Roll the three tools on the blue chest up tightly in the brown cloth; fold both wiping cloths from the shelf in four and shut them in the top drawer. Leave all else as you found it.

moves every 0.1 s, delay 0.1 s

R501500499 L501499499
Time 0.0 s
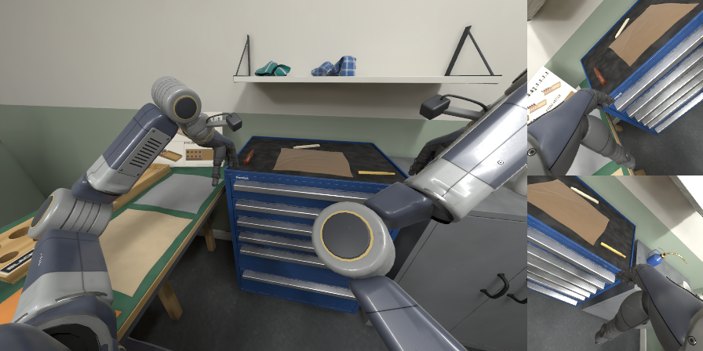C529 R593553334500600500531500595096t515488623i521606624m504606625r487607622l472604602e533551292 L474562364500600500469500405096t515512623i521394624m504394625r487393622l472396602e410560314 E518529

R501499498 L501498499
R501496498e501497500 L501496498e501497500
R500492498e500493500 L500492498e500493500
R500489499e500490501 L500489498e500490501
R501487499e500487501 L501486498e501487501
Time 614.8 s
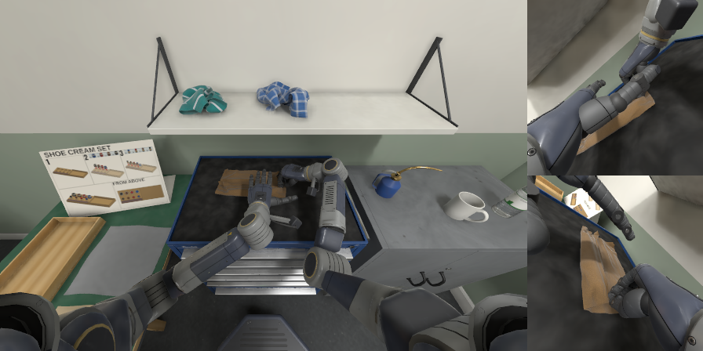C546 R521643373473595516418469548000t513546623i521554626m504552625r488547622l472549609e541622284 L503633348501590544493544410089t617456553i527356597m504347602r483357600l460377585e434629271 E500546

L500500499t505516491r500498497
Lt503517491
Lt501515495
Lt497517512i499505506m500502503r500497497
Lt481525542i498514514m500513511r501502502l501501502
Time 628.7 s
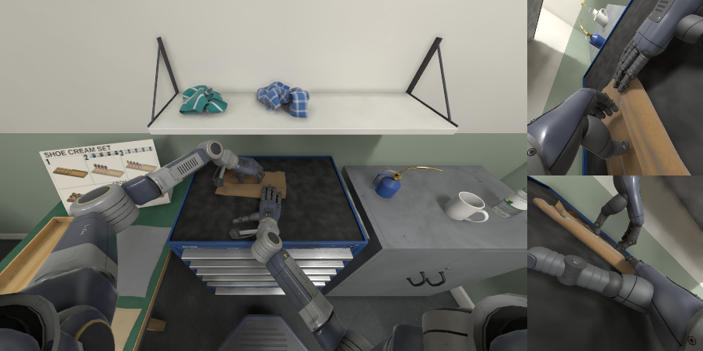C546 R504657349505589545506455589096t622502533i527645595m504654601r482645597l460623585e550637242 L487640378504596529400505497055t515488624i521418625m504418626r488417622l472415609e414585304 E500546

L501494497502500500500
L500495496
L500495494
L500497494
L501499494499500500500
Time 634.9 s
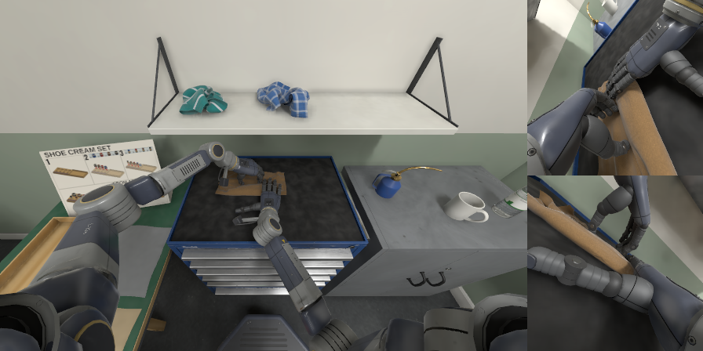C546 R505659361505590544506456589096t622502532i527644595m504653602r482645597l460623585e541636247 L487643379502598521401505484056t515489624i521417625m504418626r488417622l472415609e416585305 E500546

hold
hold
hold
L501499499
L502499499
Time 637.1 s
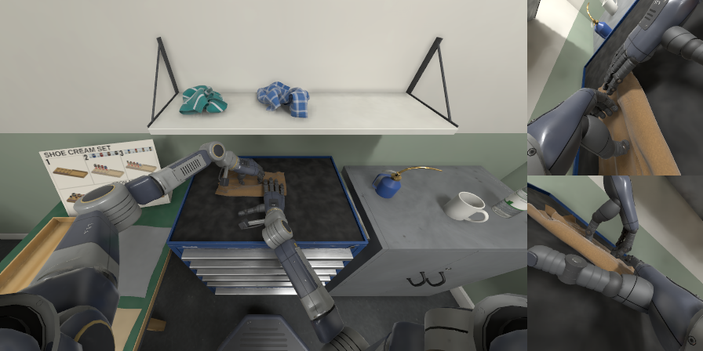C546 R507654356498590544498456590096t623503533i527644596m504653602r482645597l460623585e548637243 L488643379502598521401505484056t515489624i521417625m504418626r488417622l472415609e416585305 E500546

R503499493500497500500
R502500494500497501500
R502504495
R501507496
R500509497
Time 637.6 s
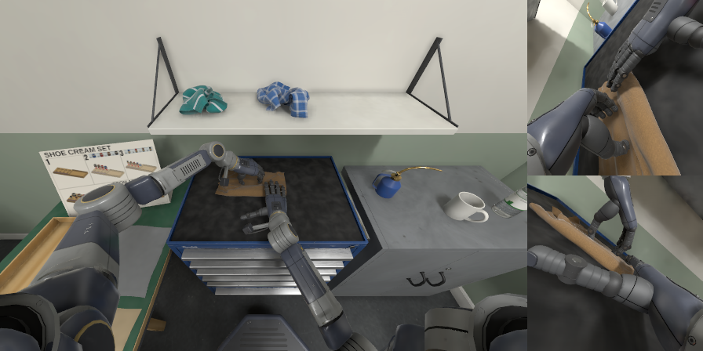C546 R508656353496590544495456590096t623503533i527644596m504653602r482645597l460623585e551637240 L488643379502598521401505484056t515489624i521417625m504418626r488417622l472415609e416585305 E500546

R500508499
R500506499
hold
Ri499497504
hold
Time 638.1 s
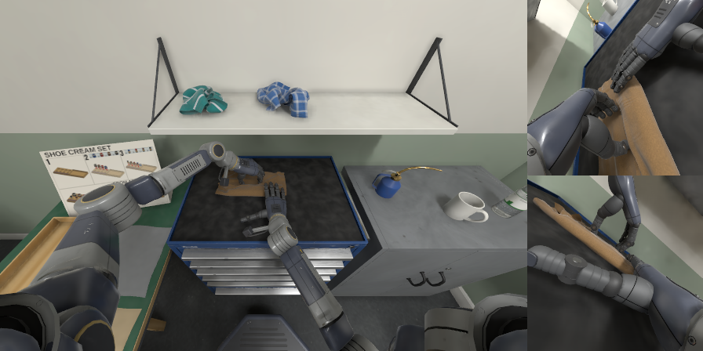C546 R508658353496589545495455589096t623503533i527646593m504653601r482645597l460623585e552637240 L488643379502598521401505484056t515489624i521417625m504418626r488417622l472415609e416585305 E500546

hold
hold
hold
hold
hold
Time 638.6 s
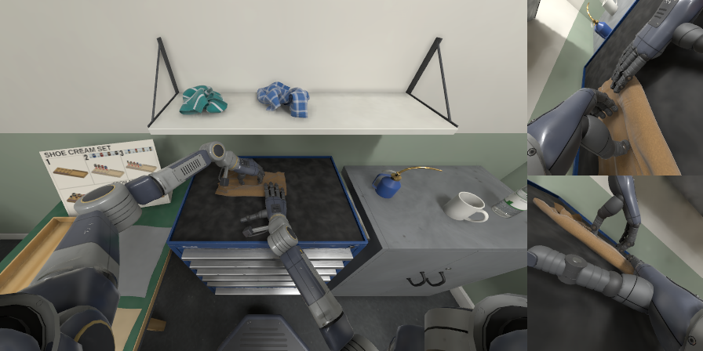C546 R508658353496589545495455589096t623503533i527646593m504653602r482645597l460623585e552637240 L488643379502598521401505484056t515489624i521417625m504418626r488417622l472415609e416585305 E500546

hold
hold
hold
hold
Rr500499501
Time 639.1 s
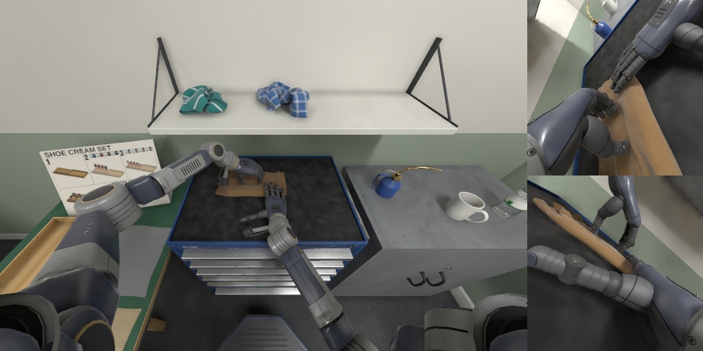C546 R508658353496589545495455589096t623503533i527646593m504653602r482645597l460623585e552637240 L488643379502598521401505484056t515489624i521417625m504418626r488417622l472415609e416585305 E500546

hold
Ri500497503r500499502
hold
Rr500498503
Ri499498504r500499501
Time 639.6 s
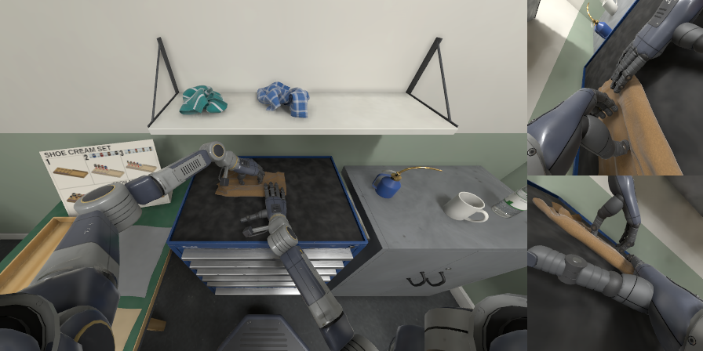C546 R508658353496589545495455589096t623503533i527645594m504653602r482646596l460623585e552637240 L488643379502598521401505484056t515489624i521417625m504418626r488417622l472415609e416585305 E500546

Ri499498503r500502497
Rr500504494
Ri500499501r499504494
Ri500501498
Ri501502498r499503496
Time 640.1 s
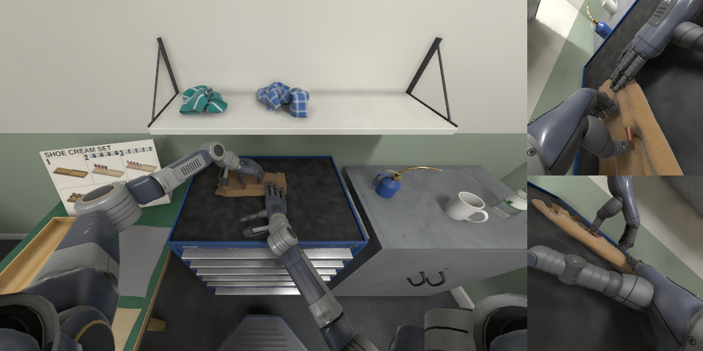C546 R508658353496589545495454589096t623503533i527646594m504653602r482648594l460623585e552637240 L488643379502598521401505484056t515489624i521417625m504418626r488417622l472415609e416585305 E500546

Ri501501499r500501499
Rr500499501
Ri500499502r500498503
Ri500498503r500497504
Rr500496504
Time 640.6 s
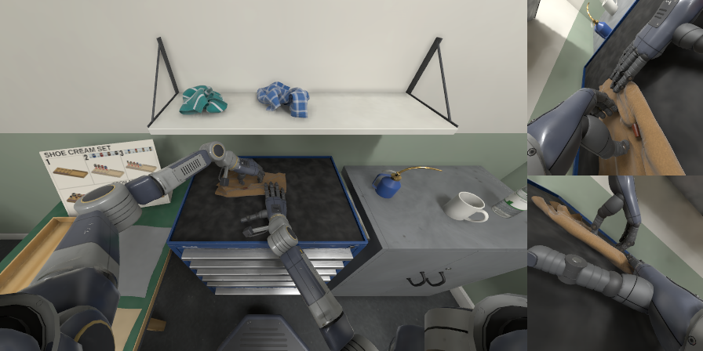C546 R508658353496589545495455589096t623503533i527647592m504654600r482648593l460623585e552637240 L488643379502598521401505484056t515489624i521417625m504418626r488417622l472415609e416585305 E500546

Ri500497503r500498503
Ri500498502r500497503
Ri500497503
Ri500497504
R500502499499500501500
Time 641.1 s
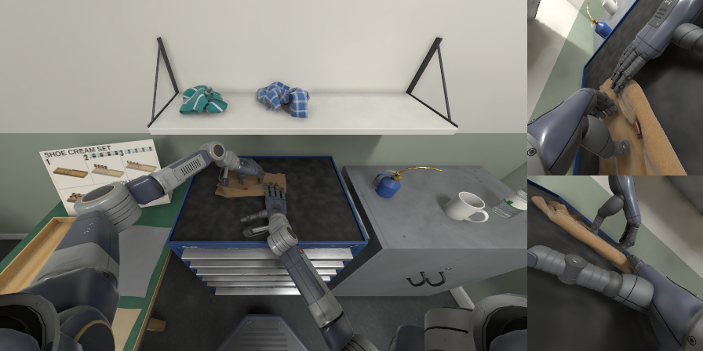C546 R508658353496589545495455589096t623503533i527646593m504654601r482646596l460623585e552637240 L488643379502598521401505484056t515489624i521417625m504418626r488417622l472415609e416585305 E500546

R500503499499500503500
R500504499499500504500
R500505498498500503500
R500505498498500502500
R501505499
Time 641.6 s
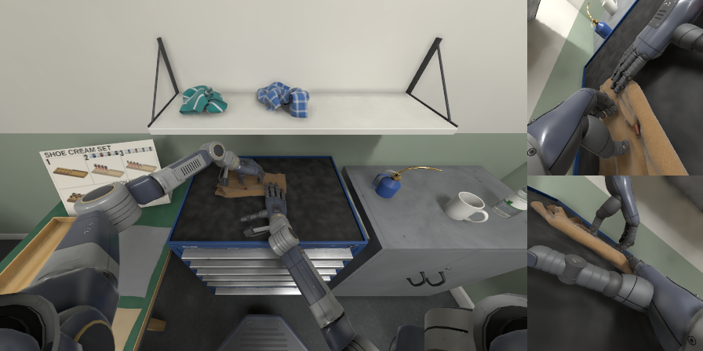C546 R507658353491589545497455589096t622503533i527646594m504654601r482647594l460623585e553637240 L488643379502598521401505484056t515489624i521417625m504418626r488417622l472415609e416585305 E500546

hold
hold
R501505500
R501505502
R502505503
